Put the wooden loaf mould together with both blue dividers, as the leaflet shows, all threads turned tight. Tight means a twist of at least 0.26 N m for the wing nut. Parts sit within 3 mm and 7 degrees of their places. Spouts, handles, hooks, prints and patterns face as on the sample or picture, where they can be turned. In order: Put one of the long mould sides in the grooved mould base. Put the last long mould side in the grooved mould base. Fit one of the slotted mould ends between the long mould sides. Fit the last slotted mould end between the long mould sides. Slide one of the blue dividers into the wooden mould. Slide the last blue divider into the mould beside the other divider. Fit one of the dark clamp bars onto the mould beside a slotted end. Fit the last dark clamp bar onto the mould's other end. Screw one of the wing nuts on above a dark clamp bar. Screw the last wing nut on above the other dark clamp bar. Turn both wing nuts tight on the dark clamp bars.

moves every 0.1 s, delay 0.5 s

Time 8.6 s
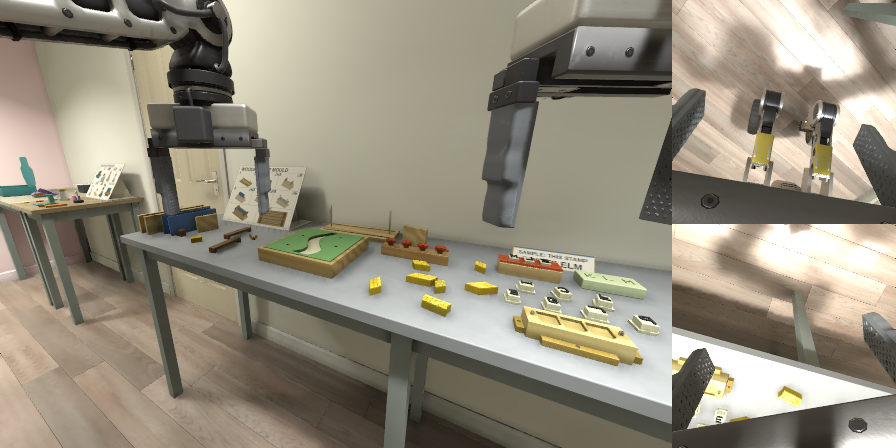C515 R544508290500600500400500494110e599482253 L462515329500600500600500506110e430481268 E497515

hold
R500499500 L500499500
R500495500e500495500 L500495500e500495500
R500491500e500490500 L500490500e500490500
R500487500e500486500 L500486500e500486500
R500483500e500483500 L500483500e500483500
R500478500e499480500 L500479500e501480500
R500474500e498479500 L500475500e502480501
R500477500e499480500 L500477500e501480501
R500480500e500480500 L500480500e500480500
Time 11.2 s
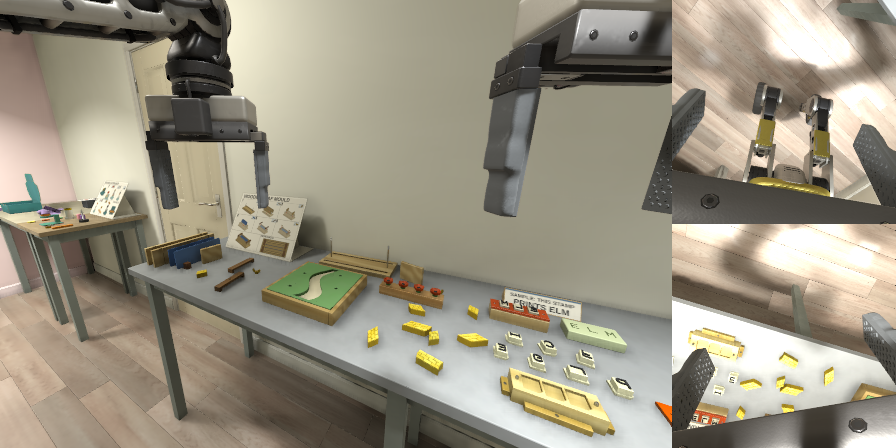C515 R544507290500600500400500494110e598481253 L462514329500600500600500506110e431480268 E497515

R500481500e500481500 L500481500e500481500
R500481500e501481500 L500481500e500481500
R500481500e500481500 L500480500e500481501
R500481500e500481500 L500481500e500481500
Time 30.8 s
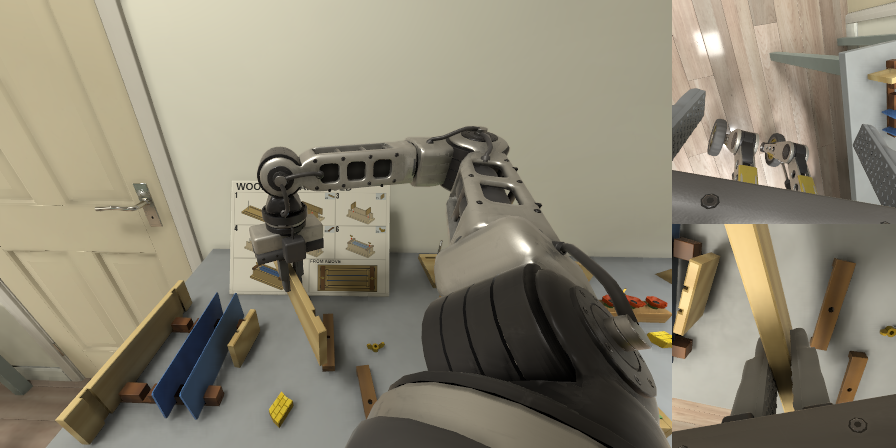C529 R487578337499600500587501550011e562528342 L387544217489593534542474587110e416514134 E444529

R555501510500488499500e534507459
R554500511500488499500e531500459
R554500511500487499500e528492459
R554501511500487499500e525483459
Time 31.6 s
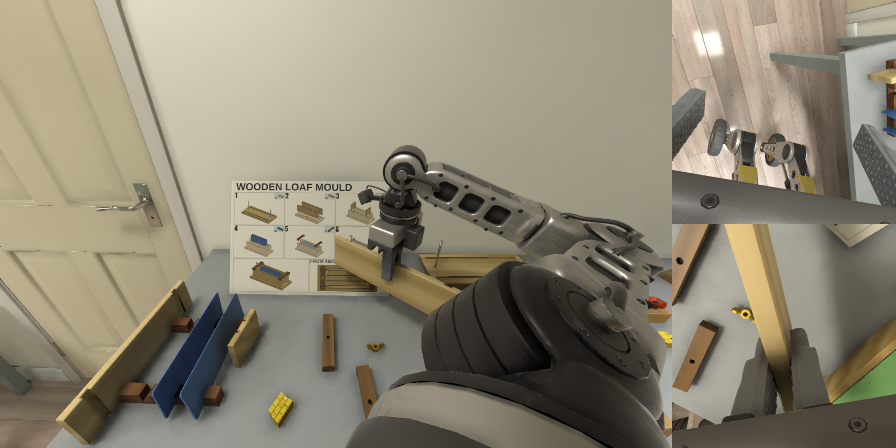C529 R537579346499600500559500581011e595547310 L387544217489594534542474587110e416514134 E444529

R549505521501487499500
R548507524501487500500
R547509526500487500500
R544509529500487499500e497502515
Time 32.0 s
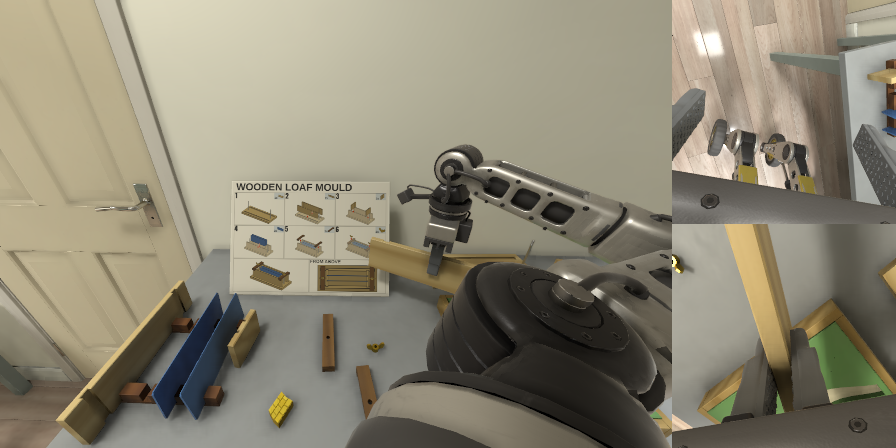C529 R557580351499600500544501590011e602536295 L387544217489594534542474587110e416514134 E444529

R543510531500488499500e495503520
R541511531500488500500e491503523
R539512529500488500500e490502525
R531513524501491499500e490503524
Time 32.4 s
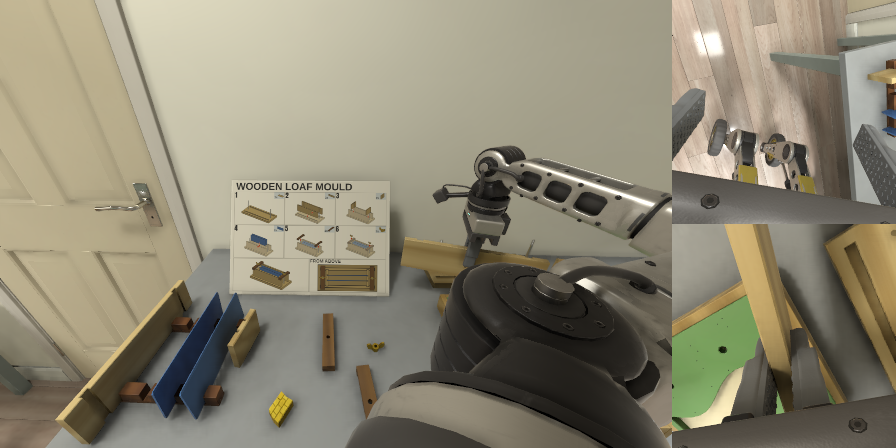C529 R579582361499600500526500597011e603534294 L387544217489593534542474587110e416514134 E444529

R522513518501494499500
R510512510500496499500
R502512504
R499507501
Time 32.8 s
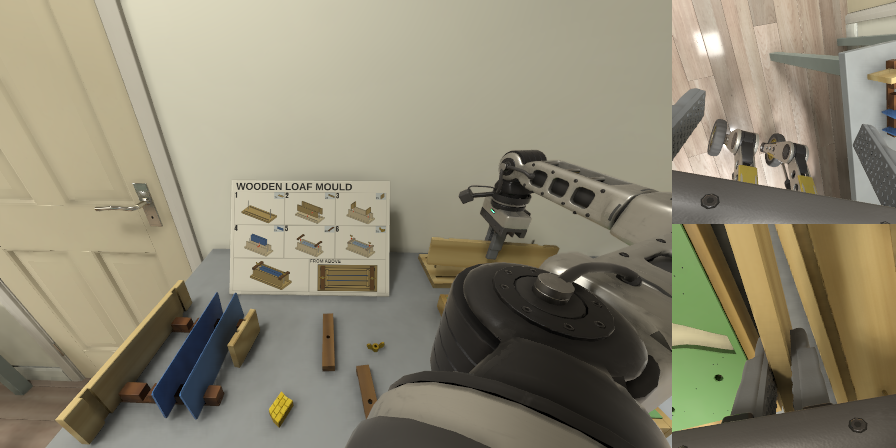C529 R598587374499600499507501600011e599535304 L387544217489593534542474587110e416514134 E444529

hold
hold
hold
R499504500
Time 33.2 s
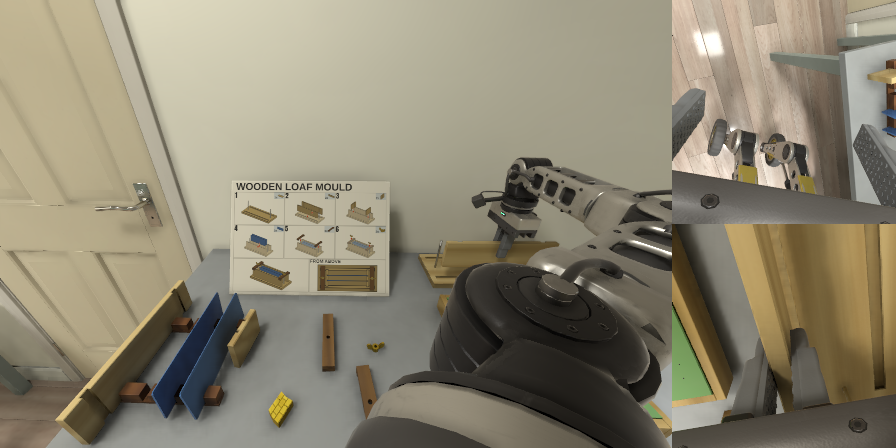C529 R607593381500600500499500600011e596536309 L387544217489593534542474587110e416514134 E444529

R499509501
R499512502
R499514502
R499513501501500501500
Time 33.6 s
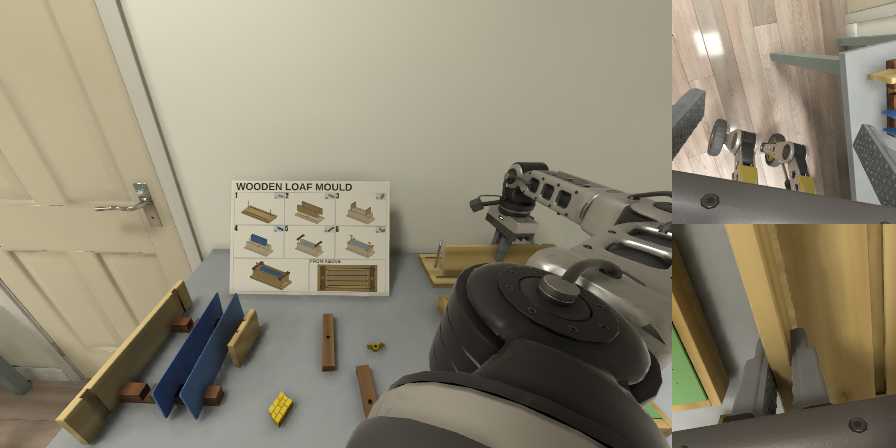C529 R606594381500600500499500600011e596536309 L387544217489594534542474587110e416514134 E444529

R499510500
R500507499500500500500
R500506500
R500505500
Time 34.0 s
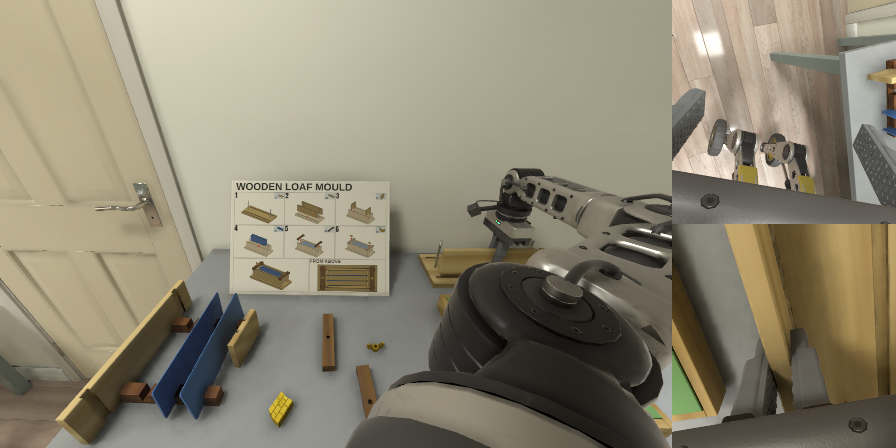C529 R606600381500600500499500600011e596538310 L387544217489594534542474587110e416514134 E444529

R500504500
R500502500
R500502500
hold
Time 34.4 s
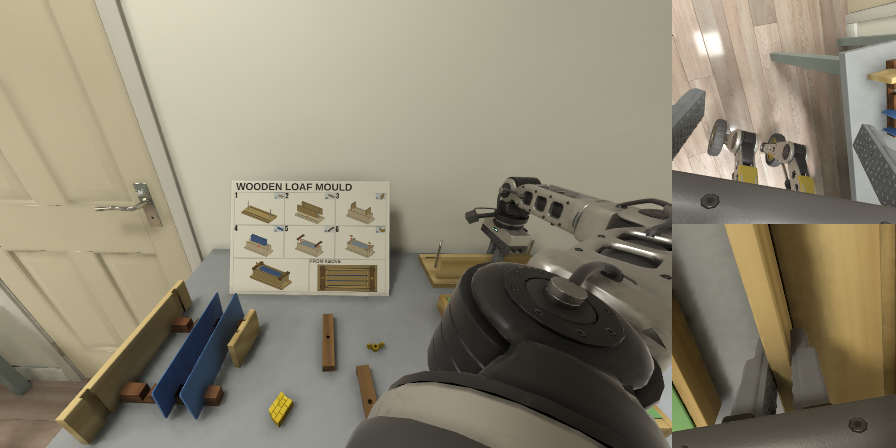C529 R606604381500600500499500600011e596539310 L387544217489594534542474587110e416514134 E444529

hold
R500501500
R500500500
R498500498e501504497
R496500496
R492500491
R488500487499501501500
R485500485
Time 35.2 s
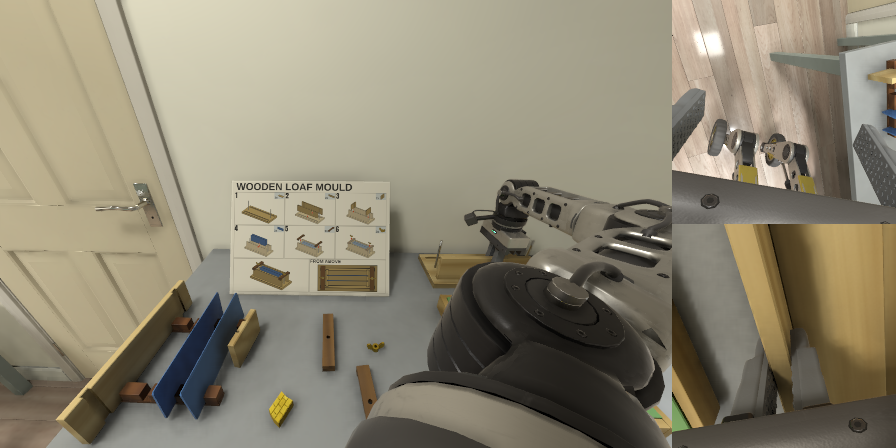C529 R606604381500600500499500600011e596539311 L387544217489594534542474587110e416514134 E444529

R484500484500501500500
R484500484500501500500
R485500484499501501500
R486500485499501501500e504503488
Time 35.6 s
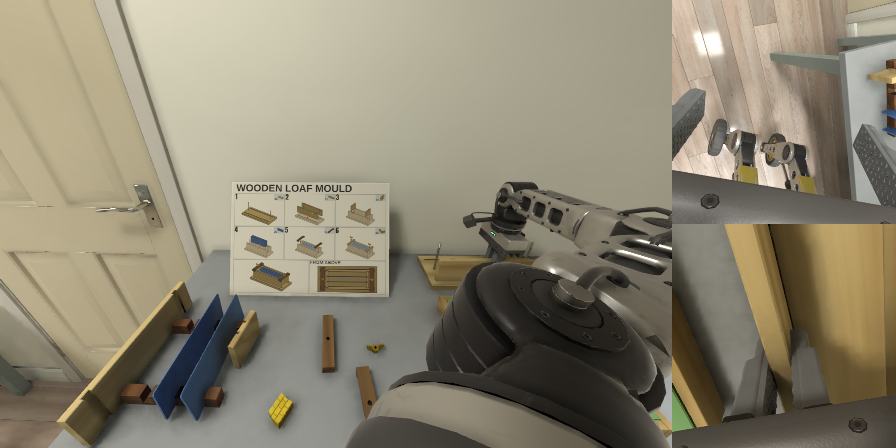C529 R603605378500600501500499600011e598541306 L387545217489594534542474587110e416514133 E444529

R487500487
R490500490
R494500494
R497500497
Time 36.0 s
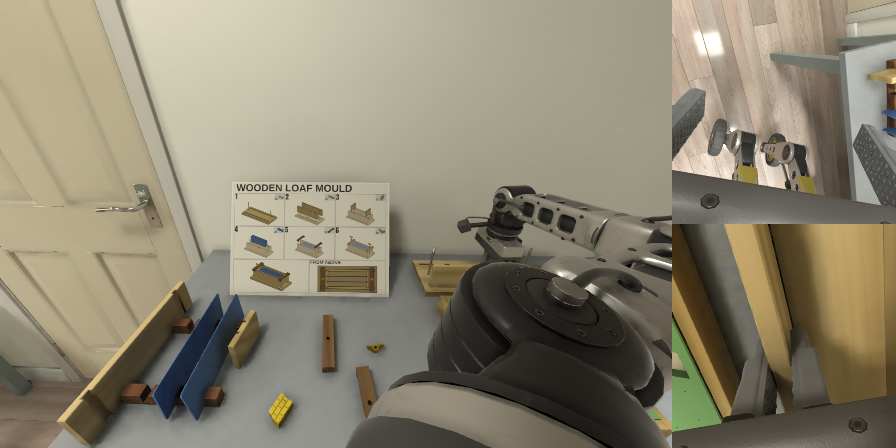C529 R596605371500600500502500600011e601540300 L387545217489594534542474587110e416514133 E444529

hold
hold
R500500500500501500517
hold
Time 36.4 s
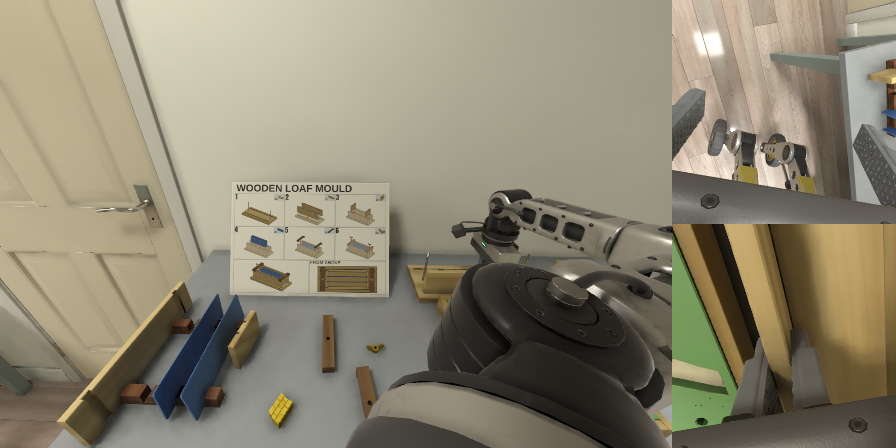C529 R592605367500600500502500600011e602540296 L387545217489594534542474587110e416514133 E444529

hold
hold
R500499500
R500494500
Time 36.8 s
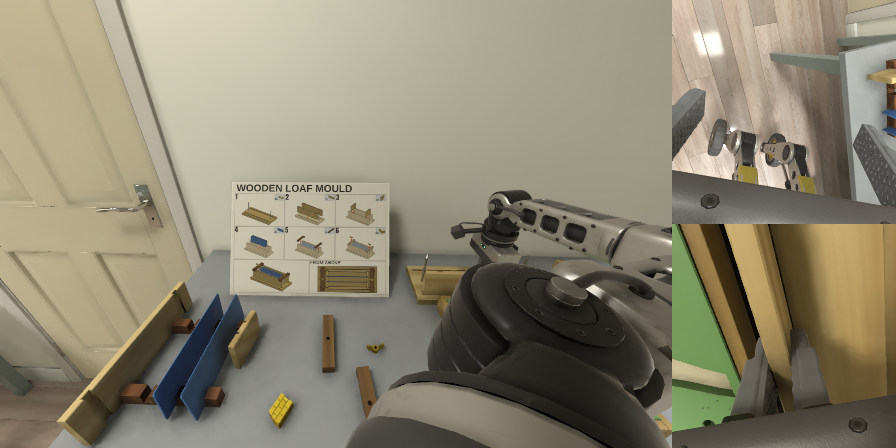C529 R592605367500600500503500600020e602540296 L387545217489594534542474587110e416514133 E444529

R500486500
R500475500
R498467500500499500500
R490472498500497500500e501493498
